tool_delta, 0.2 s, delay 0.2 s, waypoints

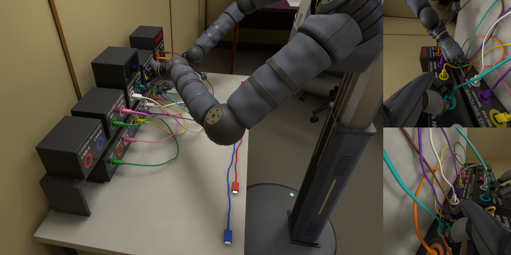R -147 620 1062, -72 65 24, -26 7 -96, 0, tips 14 36 125, 22 53 126, 7 45 62, -10 43 56, -22 41 51. L -173 506 907, -76 64 12, -9 7 -99, 0, tips 15 -37 125, 17 -56 126, 7 -45 63, -10 -43 56, -22 -42 51. Base. Camera 673, 0 61 79, 100 0 0

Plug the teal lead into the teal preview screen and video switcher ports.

R495498509485502518501t502520493i497482492m500500501r500499500l500500500 L495499509484497519501t502482494i502516494m500500501r500500500l501501501 B500500501
